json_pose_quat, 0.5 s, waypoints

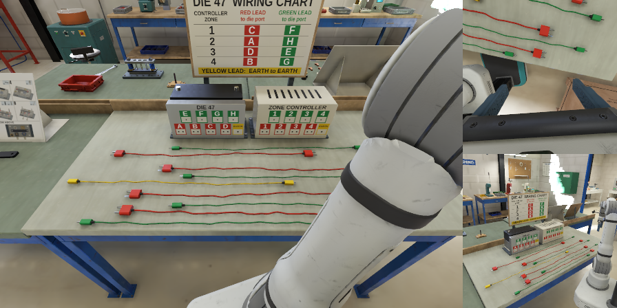R 191 -419 257, 0 0 -100, 0 -100 0, 110. Base. Camera 3 125 603, 70 -22 -68, -30 -95 0
{"arm": {"position": [0.191, -0.419, 0.257], "rotation": [0.000, -1.000, 0.000, 0.000], "gripper": 0.110}, "base": [0.000, 0.000, 0.000]}

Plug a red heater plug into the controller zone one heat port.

{"arm": {"position": [0.192, -0.419, 0.211], "rotation": [0.000, -1.000, 0.004, 0.000]}}
